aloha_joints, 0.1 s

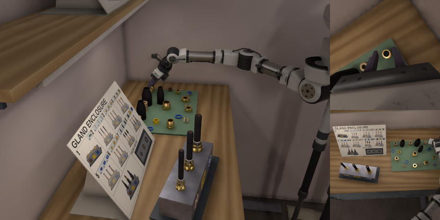R joints 48 92 -90 57 -103 58 26, 993 -255 59, 56 -13 -82, -23 -97 0, 39. Torso joints 627. Base. Camera 563 1127 708, 22 -84 -49, -97 -24 -1
[0.841, 1.598, -1.577, 0.992, -1.800, 1.013, 0.457, 0.35, 0.627, 0.000, 0.000, 0.000]

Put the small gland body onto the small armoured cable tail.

[0.841, 1.577, -1.590, 0.993, -1.815, 0.991, 0.465, 0.35, 0.627, 0.000, 0.000, 0.000]
